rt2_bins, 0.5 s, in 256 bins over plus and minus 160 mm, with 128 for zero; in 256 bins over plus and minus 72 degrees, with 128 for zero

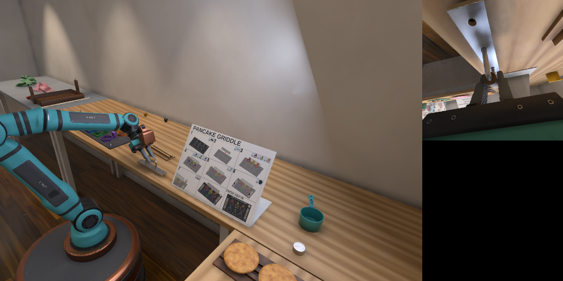R 336 -219 60, -4 -72 -70, 100 -6 0, 19. Base. Camera -375 -1085 695, 74 52 -43, 58 -81 3

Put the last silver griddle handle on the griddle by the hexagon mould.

0 148 193 158 128 127 163 254 128 128 128
